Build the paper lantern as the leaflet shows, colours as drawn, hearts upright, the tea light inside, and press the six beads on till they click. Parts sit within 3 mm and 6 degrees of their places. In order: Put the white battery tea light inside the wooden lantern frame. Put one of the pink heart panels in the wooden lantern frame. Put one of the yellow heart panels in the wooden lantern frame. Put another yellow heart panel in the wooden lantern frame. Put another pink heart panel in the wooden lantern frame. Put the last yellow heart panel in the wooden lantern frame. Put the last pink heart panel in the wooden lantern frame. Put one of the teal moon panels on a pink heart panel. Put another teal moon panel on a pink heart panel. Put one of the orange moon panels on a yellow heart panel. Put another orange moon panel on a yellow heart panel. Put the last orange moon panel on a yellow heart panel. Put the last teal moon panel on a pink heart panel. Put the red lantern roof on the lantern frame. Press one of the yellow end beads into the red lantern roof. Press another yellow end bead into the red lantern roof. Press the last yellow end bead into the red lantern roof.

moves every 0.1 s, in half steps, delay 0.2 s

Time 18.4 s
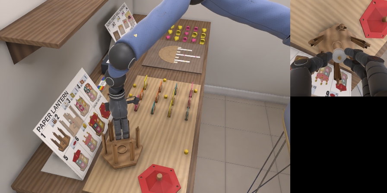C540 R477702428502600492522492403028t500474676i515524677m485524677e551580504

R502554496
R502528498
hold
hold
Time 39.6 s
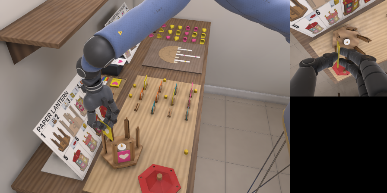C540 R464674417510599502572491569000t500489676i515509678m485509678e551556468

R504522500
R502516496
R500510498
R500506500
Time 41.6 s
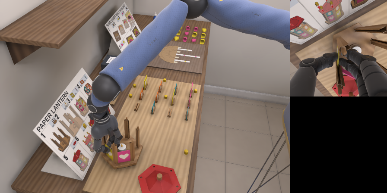C540 R465708416505600505573493568000t500488676i515510678m485510678e544576470

Rt500503499i500497499m500498499
Rt500499500i500501500m500501500
Rt500498500i500502500m500502500
Rt500497500i500503500m500503500
Rt500496500i500504500m500504500
Rt500495500i500505500m500505500
Rt500497500
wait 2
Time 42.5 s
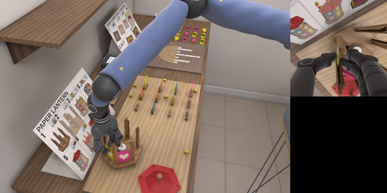C540 R465708416505600505573493568010t500483676i515515678m485515678e544576470

R502494498
R502474498e503484490
R502448498e508470492
R502412498
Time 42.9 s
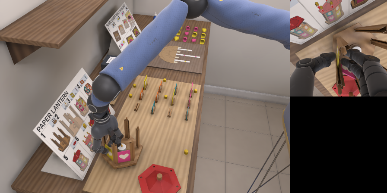C540 R465708416505600505573493568012t500482676i515516678m485516678e545574470

R502386500
R504382502500502500500
R511400509500504500500
R530438534500510498500
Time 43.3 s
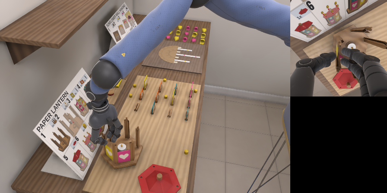C540 R465688416504600505573494568012t500482676i515516678m485516678e550560471

R552470563500518498500
R571502588500526498500
R580518599500530500500e533500624
R584526601500530500500e537508624
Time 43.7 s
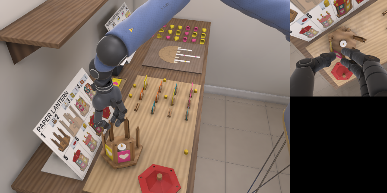C540 R473677426504600505579494560012t500482676i515516678m485516678e556554488

R584526599500530498500e541514622
R584528597500530498500e545518616
R582528597500530498500e551520613
R584526601500530498500e555524611
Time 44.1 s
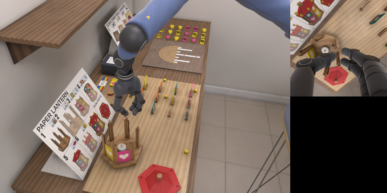C540 R490683448505600503591495541012t500482676i515516678m485516678e565555516

R582526601500530496500e560524607
R582528599500530496500e564524600
R584528599500530498500e570526598
R582524597502530498500e576526596
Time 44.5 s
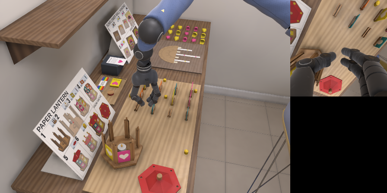C540 R508690471506600501598494519012t500482676i515516678m485516678e579559540

R582526597502530498500e579528589
R582528599500530498500e585530587
R580526597500530498500e589532583
R576528592502528496500e582534571
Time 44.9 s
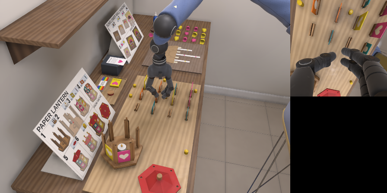C540 R526696494506600499600494496012t500482676i515516678m485516678e598564561

R567530578502524496500e574538562
R541532548502516498500e545546543
R519534521e516556527
R506522504
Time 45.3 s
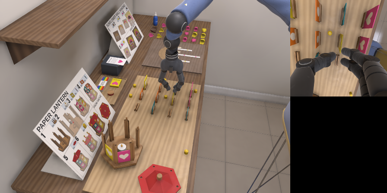C540 R541703513507600498597492477012t500482676i515516678m485516678e613572575

R500504498500500500500
R502496496
hold
hold
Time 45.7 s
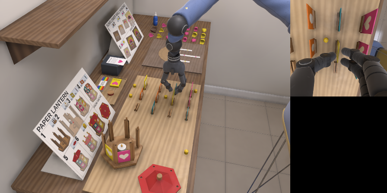C540 R542707514508600498597492475012t500482676i515516678m485516678e614577576

hold
hold
R500496496
hold
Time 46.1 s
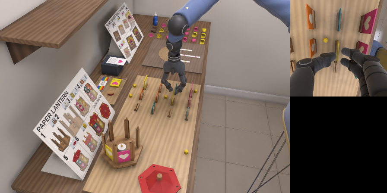C540 R542707514508600498597492475012t500482676i515516678m485516678e614577576

hold
hold
R502512498
R502526498
R502530498
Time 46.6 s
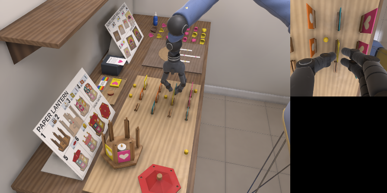C540 R542707514508600498597492475012t500482676i515516678m485516678e613577576

R500524498
R502514498
hold
hold
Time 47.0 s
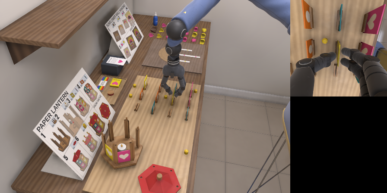C540 R542714514508600498597492475012t500482676i515516678m485516678e612581576

hold
Rt500504500i500496500m500496500
Rt500505500i500495500m500495500
Ri500495500
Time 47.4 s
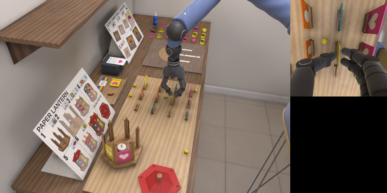C540 R542714514508600498597492475012t500482676i515516678m485516678e612581576

Rt500505500i500495500m500495500
Rt500505500i500495500m500495500
Rt500500501i500495500m500495500
Rt500504498i500496498m500497498
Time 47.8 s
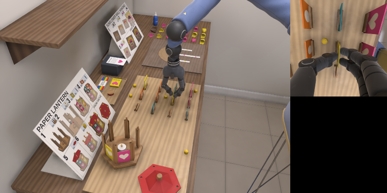C540 R542714514508600498597492475001t500488677i515511678m485511678e612581576

Rt500510495i500493496m500494496
R500496498t500515492i500491495m500492495
R500478498t500513494
R498456492t500513494i500490496m500490496
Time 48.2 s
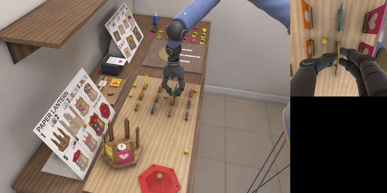C540 R542714514508600498597492475000t500488676i515509678m485510678e612581576

R488438471e491464484
R473430444
R457436418500500500500
R448448403498502500500
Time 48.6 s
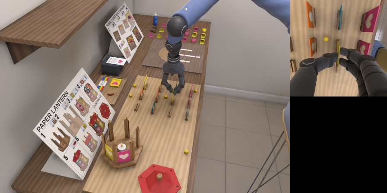C540 R540704510507600498597492475000t500489676i515509678m485510677e609573573

R444454397e431476444
R446454399e432476442
R446454397496500500500e434478438
R446454397496502502500
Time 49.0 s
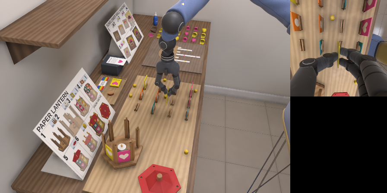C540 R528693490507600497596492475000t500489676i515509678m485509677e594567560

R446454397
R446454397496502502500
R446456397e444484427
R446454397e445480421
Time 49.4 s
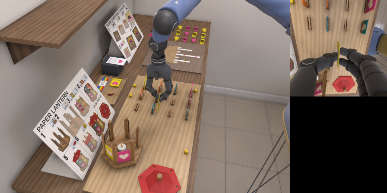C540 R517684467507600495596492474000t500489676i515509678m485509677e581563545

R446452395498500500500e447484419
R446454395496502502500e451488421
R446456399496502502500e455488421
R448462403e455492419
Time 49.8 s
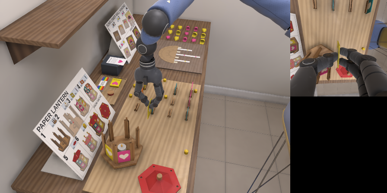C540 R504674445507600493596492473000t500489676i515509678m485509677e570558526

R457482416498500502500e460504430
R468506438e469514450
R484526469498502502500
R497532488
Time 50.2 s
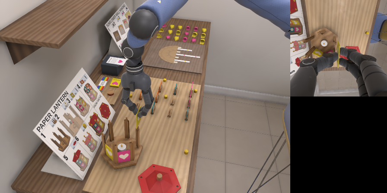C540 R494669426506599491596492473000t500489676i515509678m485509677e561558510

R502522498
hold
hold
hold
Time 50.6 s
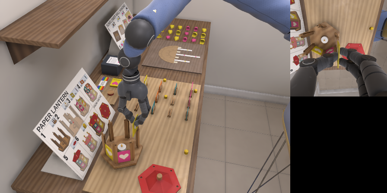C540 R493674423505599491596492472000t500489676i515509678m485509677e560561510

R504510496502502500500
R504522498504504502500
R502524498
R502518498
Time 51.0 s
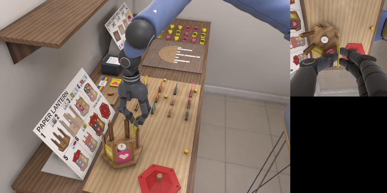C540 R493676423505599491595493471000t500489676i515509678m485509677e559562510

R504510500
R504506500
R502506498502500500500
R500514494504500498500
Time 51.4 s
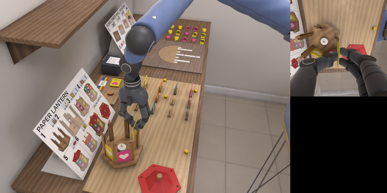C540 R493680423504600492595493470000t500489676i515509678m485509677e558564510

R497526490508500498500
R499540490510500497500
R499556490508500498500
R502570494e479540481
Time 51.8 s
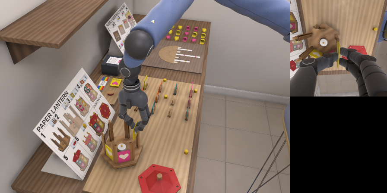C540 R493684423506600496595493470000t500489676i515509678m485509677e555567505

R502574498
R502568498
R502556496
R502542496
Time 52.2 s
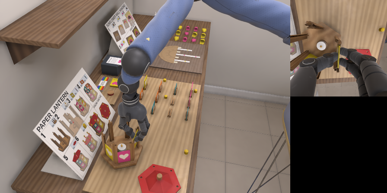C540 R493700422507600499595493470000t500489676i515509678m485509677e551575502

R502526498
R502514498
hold
hold
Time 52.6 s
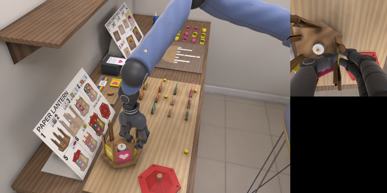C540 R492708422507600498595493470000t500489676i515509678m485509677e550580502

hold
Rt500506498i500495498m500496499
Rt500501500i500499500m500499500
Rt500498500i500502500m500501500
Rt500497500i500503500m500503500
Rt500496499i500504499m500504499
Ri500504500m500504500
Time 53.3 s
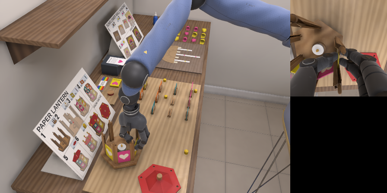C540 R492708422507600498595493470001t500487677i515511678m485511678e550580502

Rt500497500i500504500
Rm500502500
R502486498m500502500
R502462498
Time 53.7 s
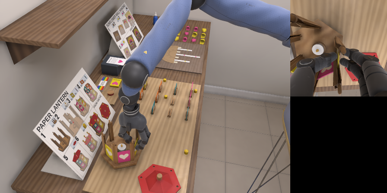C540 R492709422507600498595493470009t500484676i515515678m485515678e550580502

R500428498t500499500e512456499
R500396498e518436497
R502380500
R506388502e524434499
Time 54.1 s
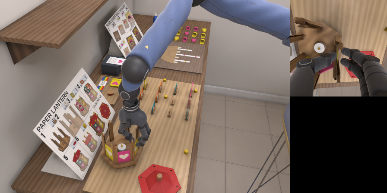C540 R492698422507600498595493470011t500483676i515516678m485516678e553571503

R521420521e532426506
R545458549e540444540
R567492578e545476578
R580516593500498500500
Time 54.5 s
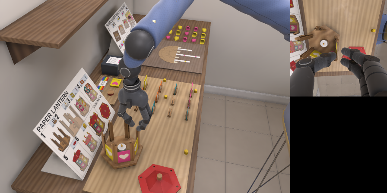C540 R495678426506600499595494470012t500482676i515516678m485516678e561555507

R582528595
R582528591500498498500
R581528589e554530597
R582528591500498498500
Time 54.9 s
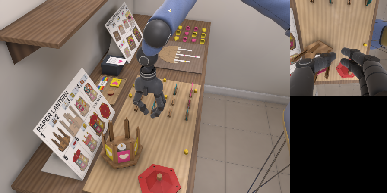C540 R512682446506600498596494471012t500482676i515516678m485516678e573557530

R584530595
R586530597500498498500
R588530597e581522587
R586530597502498498500e585520581
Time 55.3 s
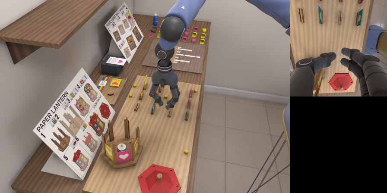C540 R530688467506600498596494472012t500482676i515516678m485516678e588563552

R584530595502498498500e589526579
R584530597e597532580
R582530593500498500500e601532574
R579532587
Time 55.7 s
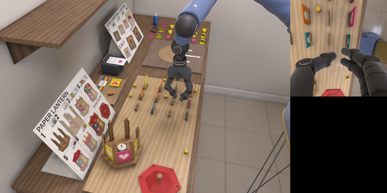C540 R548696489507600498596493474012t500482676i515516678m485516678e608568570

R566534570502498498500
R539536542
R513530513
R502516500
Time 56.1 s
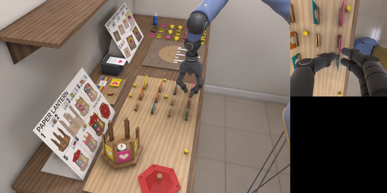C540 R563704507507600497597493475012t500482676i515516678m485516678e624575581

hold
hold
hold
hold
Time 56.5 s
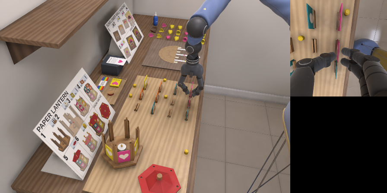C540 R563707508507600498596492475012t500482676i515516678m485516678e624576581

R502510500
R502524500
R502530498e496518504
R502526498e496514502
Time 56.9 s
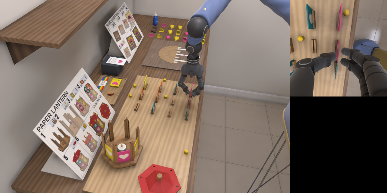C540 R564709509507600498596492475012t500482676i515516678m485516678e623578582

R502514498500500502500e502512504
Re504504502
hold
hold
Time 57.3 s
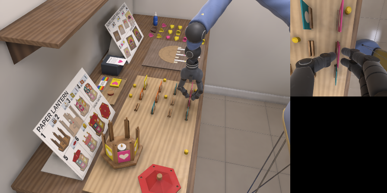C540 R564714509507600498597493475012t500482676i515516678m485516678e622579581

R500498498t500503500i500496500m500497500
R500498498t500504500i500495500m500496500
hold
Rt500504500i500495500m500496500
